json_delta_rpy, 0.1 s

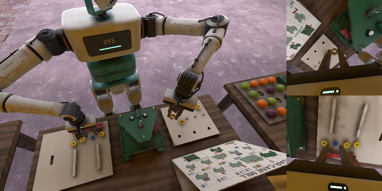R 357 -225 40, 0 0 -100, -10 -100 0, 42. L 467 207 181, 0 0 -100, -67 -74 0, 28. Base. Camera 688 -46 760, -54 22 -81, 35 94 2

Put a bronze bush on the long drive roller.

{"left": {"position": {"x": 0.2, "y": -18.2, "z": 15.6}, "rotation": {"roll": 0.1, "pitch": 0.1, "yaw": 0.8}, "grip": 0.00}}
